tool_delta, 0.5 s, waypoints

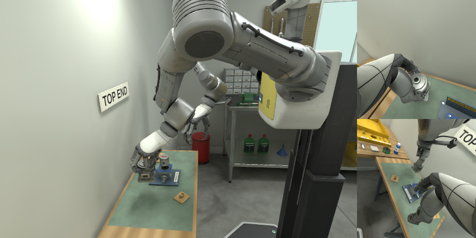R 72 357 762, 0 100 0, -87 0 -49, 69, tips 12 8 134, 25 93 136, 7 94 135, -11 43 71. L -131 378 602, -21 95 23, 77 2 64, 50, tips 13 -16 134, 26 -82 135, 7 -82 135, -11 -47 60. Base. Camera 522, -1 33 94, 100 3 0

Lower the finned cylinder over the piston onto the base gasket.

R500500500500500500499t500500500i500500500m500500500r500500499 L530548477474501579486t503463490i498518496m500517495r500501500 B500500500
